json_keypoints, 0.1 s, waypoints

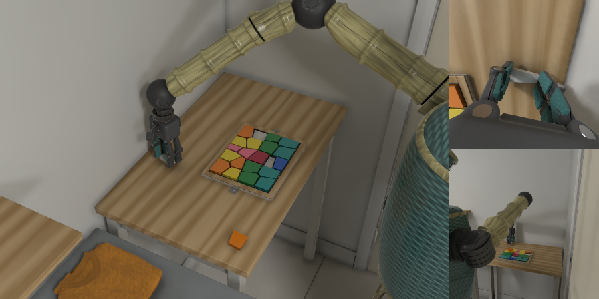R 877 18 35, 0 0 -100, 98 -20 0, 51. Base. Camera 28 978 1173, 41 -63 -66, -84 -55 -1
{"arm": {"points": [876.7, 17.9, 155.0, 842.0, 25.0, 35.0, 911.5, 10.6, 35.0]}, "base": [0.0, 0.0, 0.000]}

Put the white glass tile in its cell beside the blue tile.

{"arm": {"points": [852.5, 3.5, 178.2, 819.4, 13.9, 58.2, 885.6, -7.2, 58.2]}, "base": [0.3, 0.0, 0.001]}
